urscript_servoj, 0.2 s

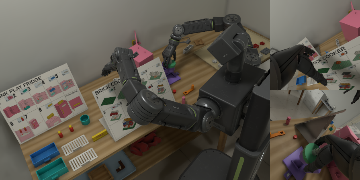R joints 101 51 -105 93 127 -62 -59, 512 -171 131, 0 -2 -100, 0 100 -2, 73, tips 12 -3 104, 20 82 105, 5 82 105, -8 34 56, -18 33 50. L joints -17 133 34 107 108 -58 43, 507 260 340, 0 0 -100, -100 0 0, 81, tips 13 10 103, 18 -89 104, 3 -90 105, -11 -90 102, -24 -88 86. Torso joints 605. Base. Camera -266 830 1178, 53 -47 -70, -73 -67 -10
servoj([1.7676, 0.8897, -1.8325, 1.6173, 2.2225, -1.0793, -1.0292]) # right
rq_move(25) # right
set_thumb([0.012, -0.003, 0.104]) # right
set_index([0.020, 0.082, 0.105]) # right
set_middle([0.005, 0.082, 0.105]) # right
set_ring([-0.008, 0.034, 0.056]) # right
set_little([-0.018, 0.033, 0.050]) # right
servoj([-0.2906, 2.3206, 0.5930, 1.8640, 1.8838, -1.0188, 0.7441]) # left
rq_move(0) # left
set_thumb([0.013, 0.010, 0.103]) # left
set_index([0.018, -0.089, 0.104]) # left
set_middle([0.003, -0.090, 0.105]) # left
set_ring([-0.011, -0.090, 0.102]) # left
set_little([-0.024, -0.088, 0.086]) # left
set_torso([0.605])
set_base([0.000, 0.000, 0.0000])

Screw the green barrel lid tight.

servoj([1.7404, 0.8135, -1.8075, 1.4919, 2.3172, -1.2535, -1.3061]) # right
rq_move(60) # right
set_thumb([0.012, 0.003, 0.104]) # right
set_index([0.020, 0.077, 0.105]) # right
set_middle([0.005, 0.077, 0.105]) # right
set_ring([-0.009, 0.034, 0.056]) # right
servoj([-0.2886, 2.3206, 0.5939, 1.8636, 1.8859, -1.0212, 0.7431]) # left
set_base([0.000, 0.000, -0.0001])
